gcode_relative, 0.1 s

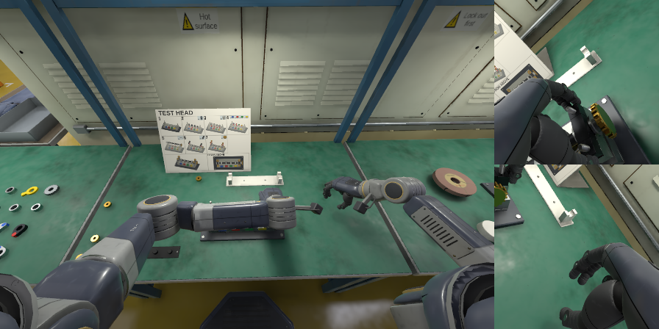R 448 -331 112, 0 0 -100, 86 51 0, 40, tips 15 20 124, 24 74 125, 7 74 125, -10 40 66, -21 39 60. L 422 -104 103, 0 0 -100, -100 1 0, 71, tips 15 -4 125, 24 -91 126, 6 -91 125, -10 -43 56, -22 -41 51. Base. Camera 111 -4 710, 66 -1 -75, -2 -100 0

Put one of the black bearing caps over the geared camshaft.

T1 G91 G1 X0.0 Y0.0 Z0.0 A0.0 B0.0 C0.0 S39.8
T2 G91 G1 X0.1 Y0.1 Z-0.6 A0.0 B0.0 C0.0 S69.5
T2 M100 (thumb) -0.1 13.5 0.2
T2 M100 (index) 1.0 -6.8 0.3
T2 M100 (middle) 0.0 -7.9 0.7
